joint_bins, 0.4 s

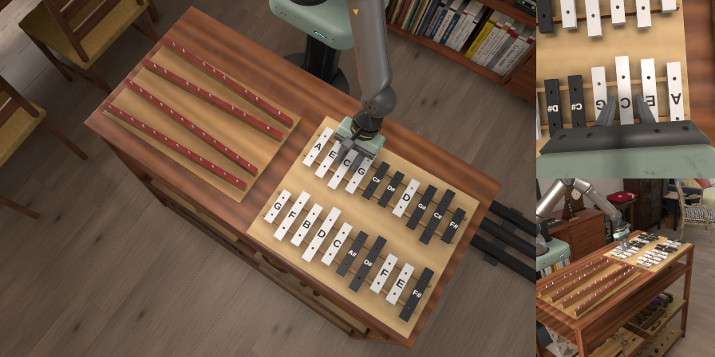R joints -43 38 9 102 -40 33 80, 455 406 889, 34 1 -94, 4 -100 0, 35. Torso joints 521. Base. Camera 900 503 1942, -26 -21 -94, -59 81 -2

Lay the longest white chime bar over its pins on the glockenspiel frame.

128 128 128 128 128 128 128 31 128 128 128 128
